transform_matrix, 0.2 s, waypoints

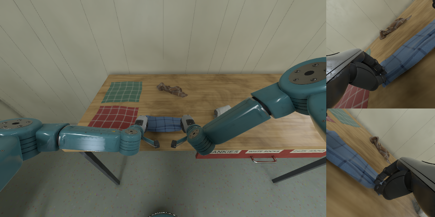R 522 -106 822, 31 1 -95, 95 1 31, 0, tips 15 47 122, 23 57 125, 3 54 124. L 519 93 821, 30 0 -95, -95 -1 -30, 0, tips 15 -50 120, 22 -58 126, 5 -52 124. Base. Head 0 45. Camera 167 0 1320, 71 0 -71, 0 -100 0
right matrix: -0.007 0.951 0.308 0.522 1.000 0.005 0.007 -0.106 0.005 0.308 -0.951 0.822; gripper: 0.000; thumb: 0.015 0.047 0.122; index: 0.023 0.057 0.125; middle: 0.003 0.054 0.124
left matrix: 0.009 -0.954 0.300 0.519 -1.000 -0.010 -0.001 0.093 0.004 -0.300 -0.954 0.821; gripper: 0.000; thumb: 0.015 -0.050 0.120; index: 0.022 -0.058 0.126; middle: 0.005 -0.052 0.124
base: 0.000 0.000 0.000
head: 0.000 0.784

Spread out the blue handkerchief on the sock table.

right matrix: -0.003 0.955 0.296 0.521 1.000 0.002 0.003 -0.107 0.002 0.296 -0.955 0.821; thumb: 0.021 0.075 0.105; index: 0.020 0.034 0.114; middle: 0.004 0.044 0.119
left matrix: 0.008 -0.956 0.292 0.519 -1.000 -0.008 0.000 0.093 0.002 -0.292 -0.956 0.821; thumb: 0.020 -0.075 0.105; index: 0.020 -0.033 0.113; middle: 0.005 -0.043 0.119
base: 0.000 0.000 -0.001
head: -0.006 0.786
